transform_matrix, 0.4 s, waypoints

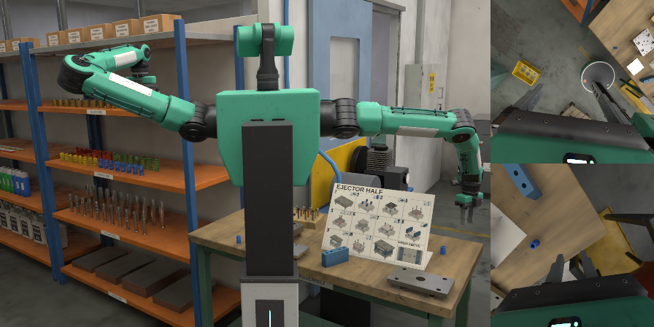R 372 -819 127, 1 1 -100, 50 -87 0, 33. L 295 494 647, 0 1 -100, 0 -100 -1, 110. Base. Camera -1347 -39 773, 97 8 -22, 7 -100 -4
right matrix: 0.869 0.496 0.009 0.372 0.495 -0.869 0.008 -0.819 0.012 -0.003 -1.000 0.127; gripper: 0.033
left matrix: 1.000 0.000 0.003 0.295 0.000 -1.000 0.006 0.494 0.003 -0.006 -1.000 0.647; gripper: 0.110
base: 0.000 0.000 0.000

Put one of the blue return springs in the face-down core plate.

right matrix: 0.868 0.497 0.006 0.378 0.497 -0.868 0.005 -0.810 0.008 -0.001 -1.000 0.131
left matrix: 1.000 0.000 0.000 0.302 0.000 -1.000 -0.001 0.507 0.000 0.001 -1.000 0.641
base: -0.008 -0.010 -0.025
